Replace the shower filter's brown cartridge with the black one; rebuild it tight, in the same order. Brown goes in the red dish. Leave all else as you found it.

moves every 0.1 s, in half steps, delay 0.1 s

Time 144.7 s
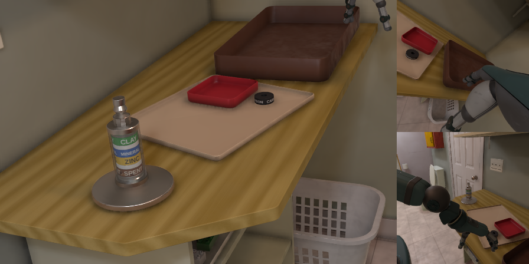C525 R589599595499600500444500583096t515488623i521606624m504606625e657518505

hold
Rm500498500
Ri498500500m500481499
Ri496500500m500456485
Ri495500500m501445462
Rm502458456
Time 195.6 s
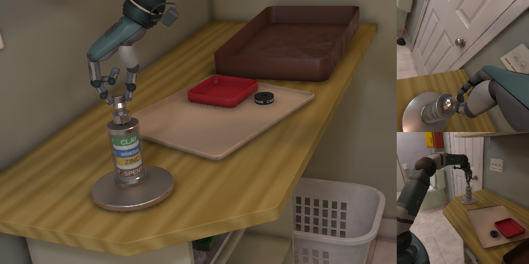C525 R454593496500600500401500488008t513530625i517561626m506544577e571538514

Rt500518497i502484495
Ri500484495
Ri498484495
Rt496501500i503499500
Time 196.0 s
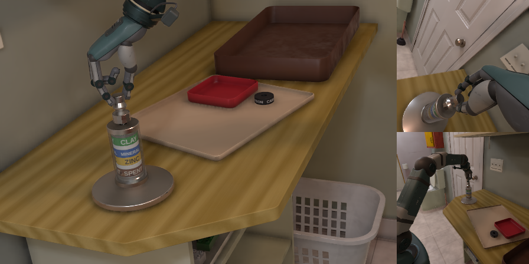C525 R454593496500600500401500488002t505534625i525558626m506544577e571538514

Rt494499500i505501500
Rt496497500i503503500
Rt503494500i498505500
Rt510492500i490507500
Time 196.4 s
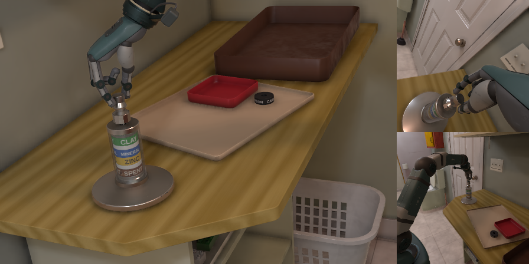C525 R454594496500600500401500488003t500533625i530558626m506544577e571538514

Rt514493500i486506500
Rt512497499i489502499
Rt507504499i495495499
Rt503512497i500488497
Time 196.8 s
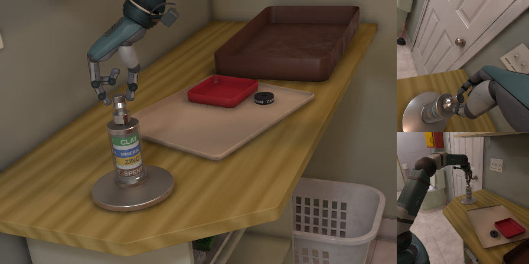C525 R454594496500600500401500488013t513526625i517565626m506544577e571538514

Rt502516497i502485497
Rt498514497i502485496
Rt498514497
Rt497514496i503485495
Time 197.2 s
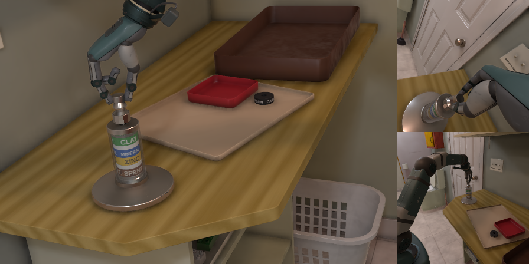C525 R454593496500600500401500488008t515530625i515561626m506544577e571538514

Rt497515496i504485495
Rt498516496i505485495
Rt498517497i504484495
Rt500518497
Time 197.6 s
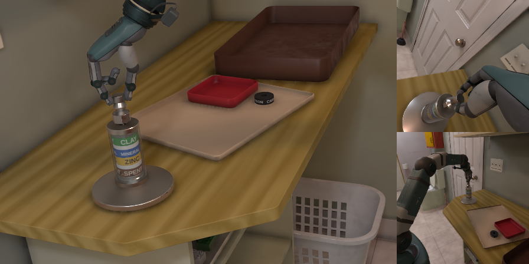C525 R454593496500600500401500488006t510531624i521560626m506544577e571538514

Ri500484495
Rt503517497i499484495
Rt496502500i503497500
Rt495500500i505500500
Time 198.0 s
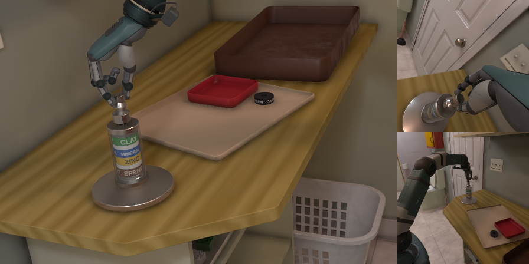C525 R454593496500600500401500488001t504535625i527557626m506544577e571538514

Rt496498499i504502499
Rt500496499i499504499
Rt507493500i493507500
Rt513492500i487507500
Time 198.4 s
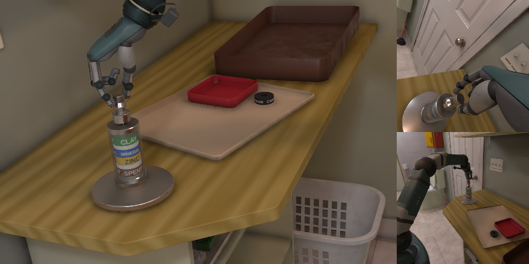C525 R454594496500600500401500488005t501532624i529560625m506544577e571538514

Rt514494500i488505500
Rt509501499i492498499
Rt504509498i498491498
Rt501515497i501485497
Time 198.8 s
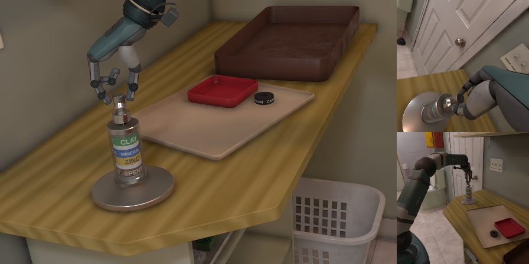C525 R454593496500600500401500488012t515528624i516564625m506544577e571538514

Rt498515497i502485496
hold
Rt498514497i503486496
Rt498515496i504485495
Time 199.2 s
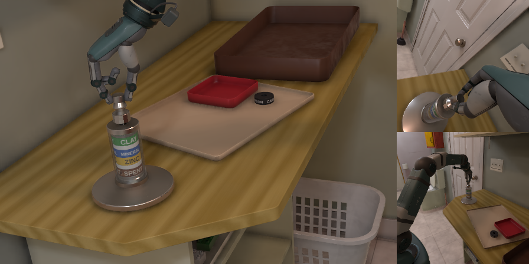C525 R454593496500600500401500488008t514530624i515561625m506544577e571538514

Rt498516496
Rt498517496i504484495
Rt499517497i503484495
Rt500517497i502484495
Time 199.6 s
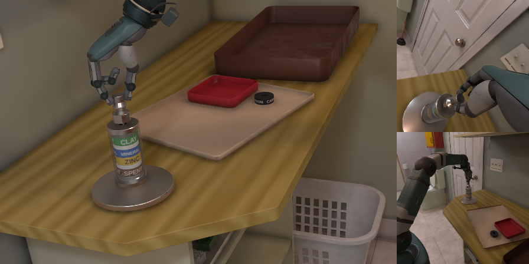C525 R454593496500600500401500488006t509532624i521560626m506544577e571538514

Rt502517497i499484495
Rt496503500i502497500
Rt495501500i503499500
Rt495499500i504501500
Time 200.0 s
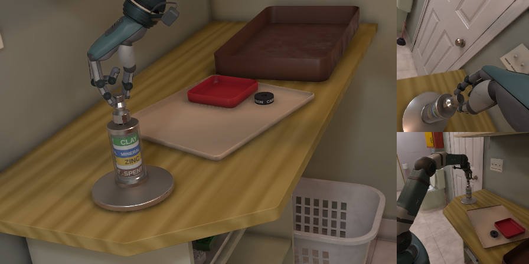C525 R454593496500600500401500488002t503534625i527558626m506544577e571538514

Rt499497499i502502499
Rt505494500i496506500
Rt511492500i489507500
Rt514493500i486506500
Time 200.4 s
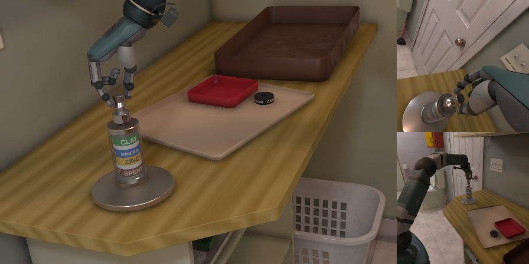C525 R454594496500600500401500488007t503531624i527561626m506544577e571538514

Rt511498499i490501499
Rt506506499i496494499
Rt503513497i501487497
Rt501516497i502484496
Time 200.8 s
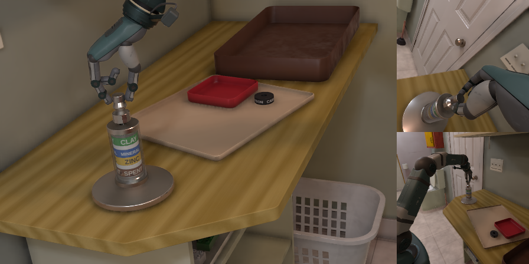C525 R454593496500600500401500488010t516529624i515563625m506544577e571538514

Rt498514497
Rt497514497
Rt497515496i503485495
Ri504485495
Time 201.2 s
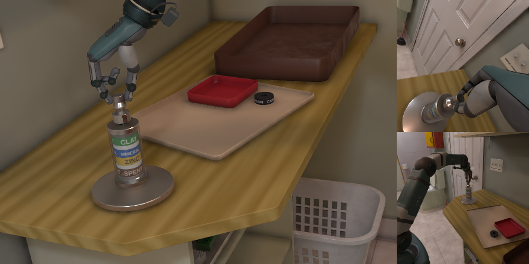C525 R454593496500600500401500488008t514530625i515561626m506544577e571538514

Rt498516496i505485495
Rt498517496i504484495
Rt499518497i503484495
Ri501484495
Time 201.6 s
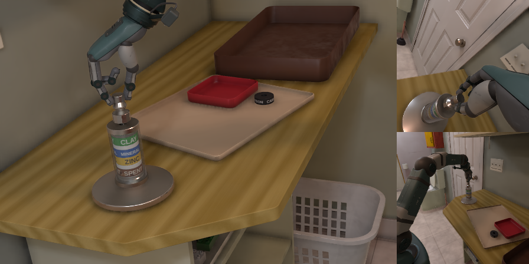C525 R454593496500600500401500488005t508532624i522560626m506544577e571538514

Rt503517497i499484495
Rt497501500i503498500
Rt496498500i504501500
Rt497496501i503503500
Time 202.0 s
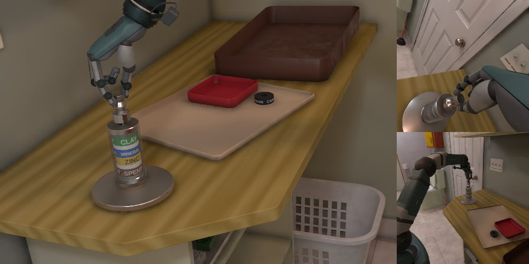C525 R454593496500600500401500488000t502536624i528556626m506544577e571538514

Rt502494500i498505499
Rt509492500i492507500
Rt514493500i487507500
Rt513496500i488504500
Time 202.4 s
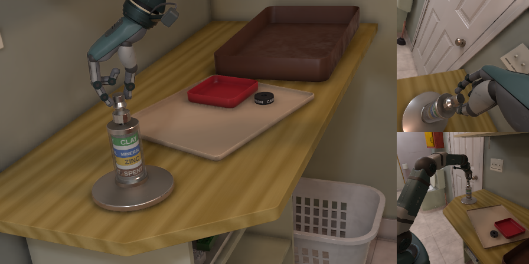C525 R454594496500600500401500488009t506529625i525563625m506544577e571538514

Rt508502499i493497499
Rt504510498i499489498
Rt502515497i502485497
Rt498514497i502485497
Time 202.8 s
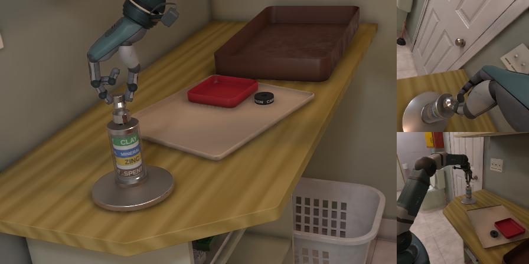C525 R454594496500600500401500488010t516529624i516562625m506544577e571538514

Rt497514497i502486496
Rt497514496i503486495
Rt498515496i504485495
Rt499516496i504485495
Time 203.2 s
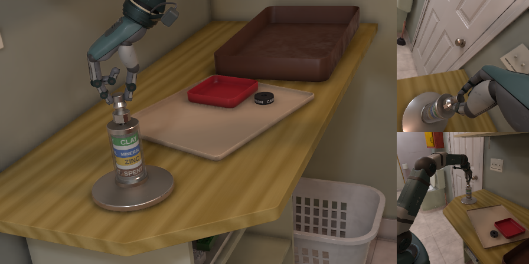C525 R454593496500600500401500488008t512530625i517561626m506544577e571538514

Rt499517496i503485495
Rt501518497i502484495
Rt502517497
Rt504516498i499484495
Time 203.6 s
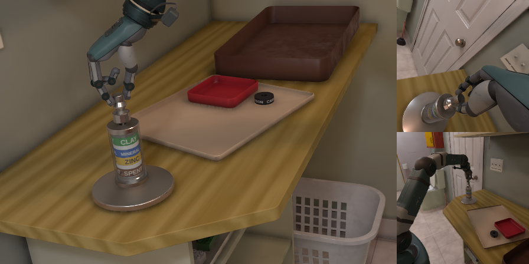C525 R454593496500600500401500488003t505533624i524558626m506544577e571538514

Rt506511499i498488496
Rt503505500i500494498
Rt497499500i503500499
Rt496498500i504502500
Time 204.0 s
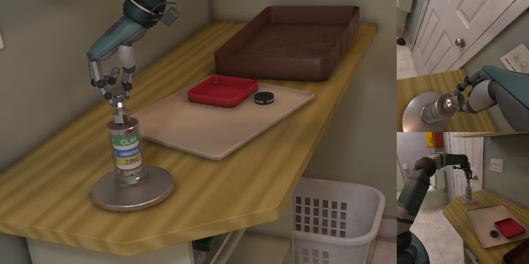C525 R454593496500600500401500488000t503535625i527556626m506544577e571538514

Rt499496500i500505500
Rt506493500i494507500
Rt512492500i489507500
Rt512494500i488505500
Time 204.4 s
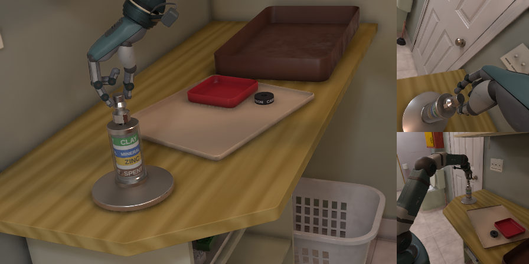C525 R454594496500600500401500488008t504530625i526562625m506544577e571538514

Rt499501500i500500501
Rt503500500i496502500m500499498
Rt504500500m500499497
hold
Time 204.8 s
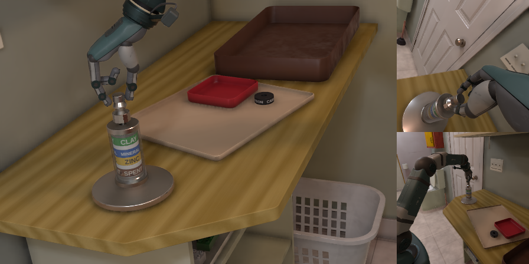C525 R454593496500600500401500488012t511528625i519565626m506544576e571538514

Rt503508500i498495500
Rt501507500i499495500
Rt500505500i500494500
Rt500505498i500496498
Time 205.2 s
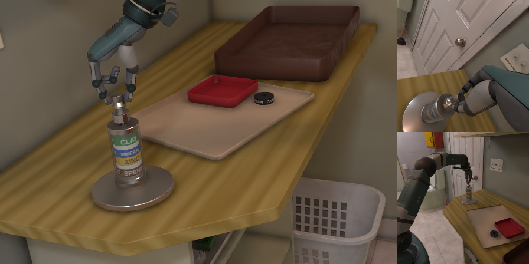C525 R454593496500600500401500488008t515530625i515564626m506543574e571538514

Rt501511497i502490497m500500498
Rt501517494i502485495m500500497
Rt501518494i502484495m500500497
Rm500500497
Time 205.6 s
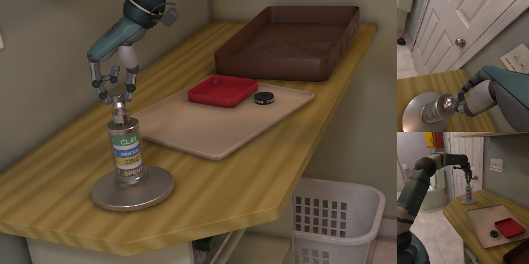C525 R454594496500600500401500488007t515532625i515563626m506543572e571538514

Rm500500497
Rm500500497
Rm500500497
Rt501512497i502488497m500500501
Rt500501499i500499499m500500503
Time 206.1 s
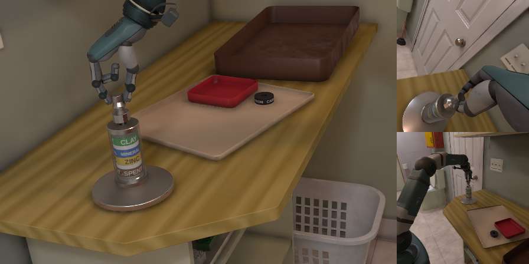C525 R454594496500600500401500488006t515532624i515563626m506544568e571538514

Rt500495500i500505500m500500504
Rm500500504
Rt501497500
Ri499501500m500501502
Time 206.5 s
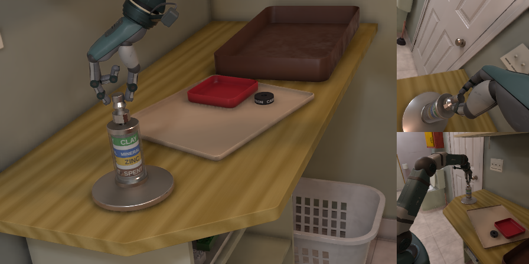C525 R454593496500600500401500488013t515528625i515567626m506544573e571538514

Rm500501502
Rt501503500i500497500
Rt501509499i501491499m500500502
Rt501515497i502485497
Rt501516496i502485496
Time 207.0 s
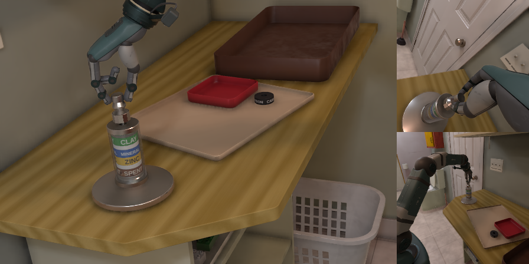C525 R454593496500600500401500488010t516530624i515565626m506544575e571538514

Rt497514496
Rt497514496i503486496
Rt497515496m500500501
Rt498516496i504485495
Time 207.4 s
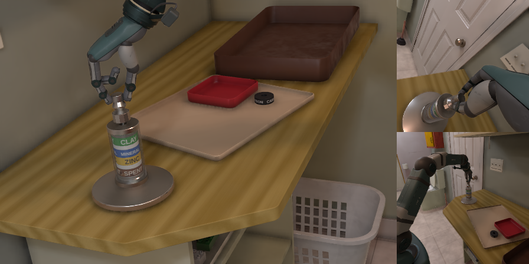C525 R454593496500600500401500488007t512532624i516563626m506544576e571538514

Rt499517496i504485495
Rt500517497i504485496
Rt502518497i503484496
Rt503517497
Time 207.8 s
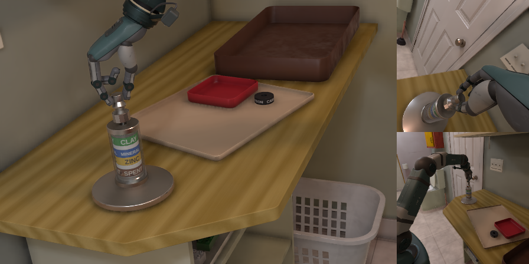C525 R454593496500600500401500488004t507533624i521561626m506544577e571538514

Rt504517497i498485495
Rt497500500i502500500
Rt496498500i504502500
Rt498496500i503503500
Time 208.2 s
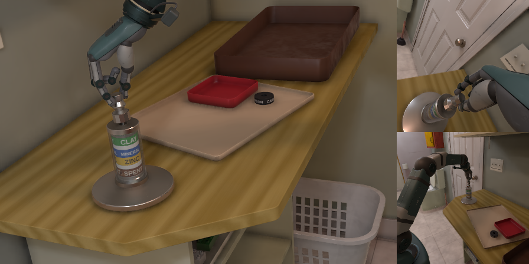C525 R454593495500600500401500488000t501537624i527559626m506544577e571538514

Rt504494500i498506500
Rt511492500i491507500
Rt515493500i487506500
Rt512497500i489502500
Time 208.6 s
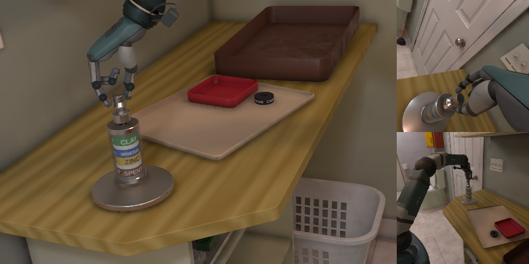C525 R454594496500600500401500488009t507530625i523565626m506544577e571538514

Rt507504499i495496499
Rt503512498i500488498
Rt501516496i502484496
Rt498514496i502486496
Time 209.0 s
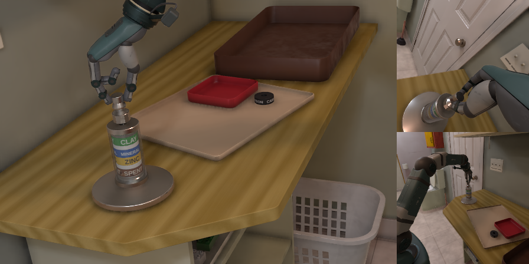C525 R454593496500600500401500488007t516531624i515563626m506544577e571538514

Ri502486496
Rt497514497i503486496
Rt498515496i504486495
Rt499516496i505486495
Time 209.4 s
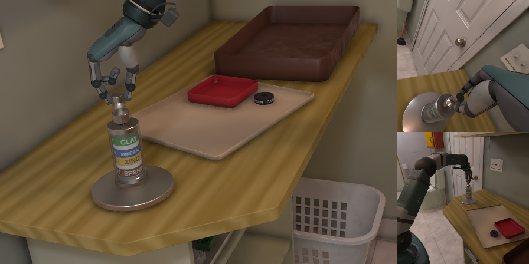C525 R454593496500600500401500488006t511532624i516562626m506544577e571538514

Rt500517496i504485495
Rt502517497
Rt503517498i500485496
hold
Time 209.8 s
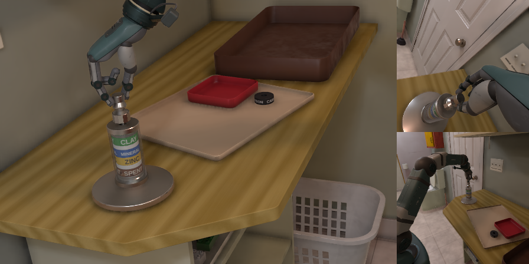C525 R454594496500600500401500488001t504536624i523560625m506544577e571538514

Rt499501500i504498500
Rt497498500i505501499
Rt497497500i504502499
Rt501495500i500505500
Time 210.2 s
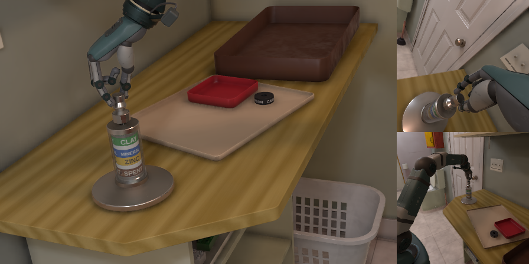C525 R454593496500600500401500488000t501537624i528559625m506544577e571538514

Rt507493500i493507500
Rt513492500i487507500
Rt514494500i488505500
Rt510501500i493499500
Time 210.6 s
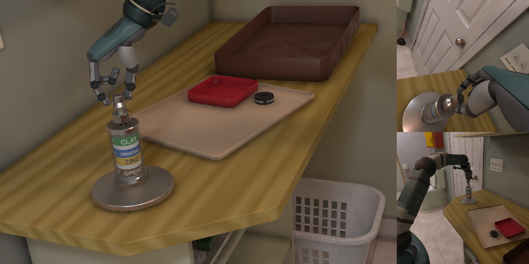C525 R454593496500600500401500488009t507530624i522566625m506544577e571538514

Rt505509498i499490499
Rt501516497i501484497
Rt498515497i502485497
Ri502486496
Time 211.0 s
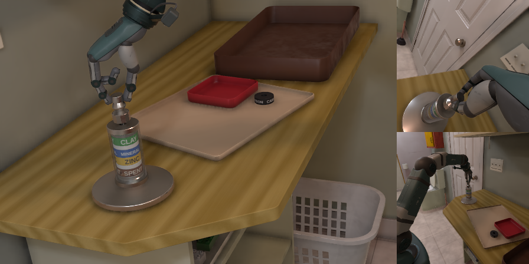C525 R454593496500600500401500488007t515532624i515563626m506544577e571538514

Rt498514496
Rt498515496i503486495
Rt499516496i504486495
Rt499517496i504485495
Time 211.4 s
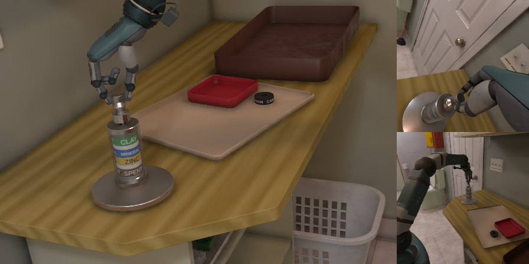C525 R454593496500600500401500488006t510532625i517562626m506544577e571538514

Rt501518497i503485496
Ri502485496
Rt504517497
Rt498503500i503498500
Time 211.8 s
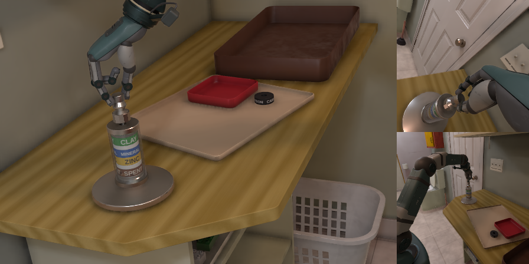C525 R454593496500600500401500488001t504535625i524559626m506544577e571538514

Rt497500500i504500500
Rt496499500i505501500
Rt499497499i502503499
Rt505494500i496506500
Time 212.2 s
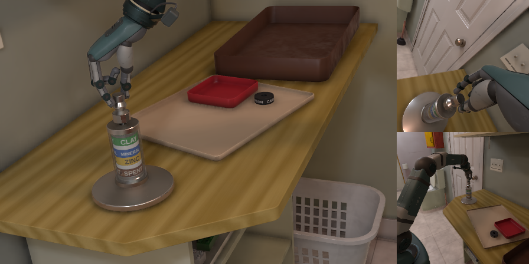C525 R454593496500600500401500488002t500535625i529559626m506544577e571538514

Rt512492500i489508500
Rt515494500i487506500
Rt511498499i490501499
Rt506506499i496493499
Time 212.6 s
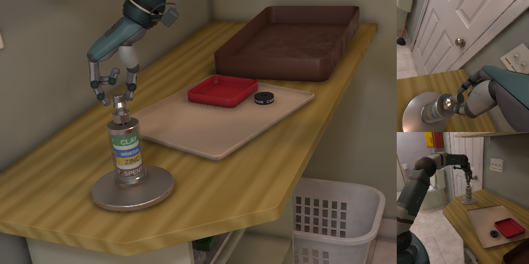C525 R454594496500600500401500488013t513528625i518567626m506544577e571538514

Rt502513497i500487497
Rt501516497i502484497
Rt498514496
Ri503486496
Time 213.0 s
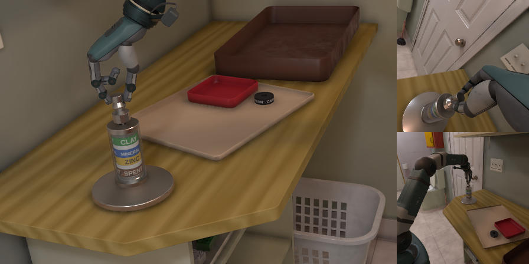C525 R454593496500600500401500488007t515532624i515563625m506544577e571538514

Rt497514496
Rt498515496i504485495
Rt499516496i504485495
Rt500518497
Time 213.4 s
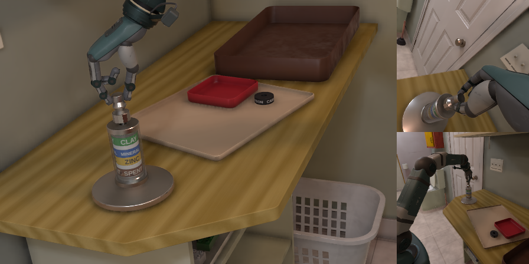C525 R454593496500600500401500488006t509532624i518562626m506544577e571538514

Ri503485496
Rt503517497
Rt505517497i500485495
Rt498501500i503499500
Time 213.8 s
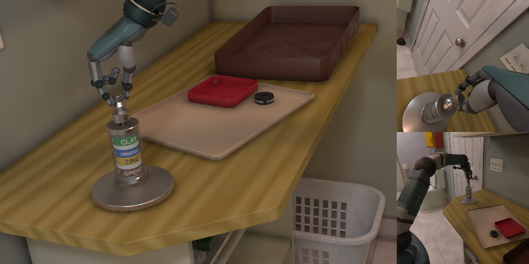C525 R454593496500600500401500488000t503536624i525559626m506544577e571538514

Rt496498500i504502500
Rt497497500i503503500
Rt502495500i498505500
Rt509493500i492507500
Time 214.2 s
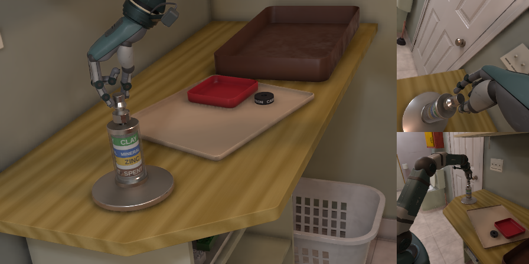C525 R454594496500600500401500488002t500535624i529561626m506544577e571538514

Rt514493500i487506500
Rt513496500i489503500
Rt508502499i494497499
Rt504511498i499489498
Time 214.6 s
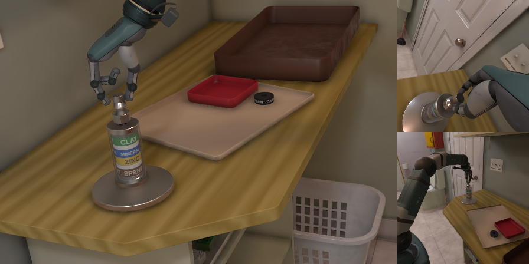C525 R454594496500600500401500488012t514528625i516567626m506544577e571538514

Rt502516497i502484497
Rt498514497i502486497
hold
Rt498513496i502487496
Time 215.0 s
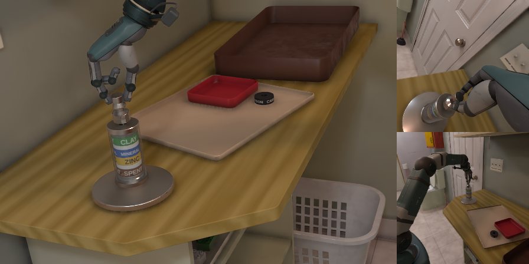C525 R454593496500600500401500488006t514532625i516562626m506544577e571538514

Rt499514496
hold
Ri503486495
Rt501514496
